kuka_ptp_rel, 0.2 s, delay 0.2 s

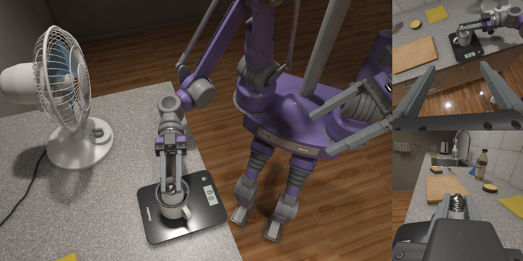R joints 23 8 134 92 52 -95, 512 -203 133, 86 50 -10, 50 -87 0, 25. L joints 8 -22 65 48 65 99, 363 66 337, 42 -61 -68, -85 -53 -5, 80. Torso joints 283. Camera 803 18 797, -56 -29 -78, -46 89 -1

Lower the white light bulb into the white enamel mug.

R: PTP_REL {A1 -0.06, A2 0.72, A3 0.85, A4 -0.01, A5 -0.06, A6 0.01}
R: GRIP(20.0)
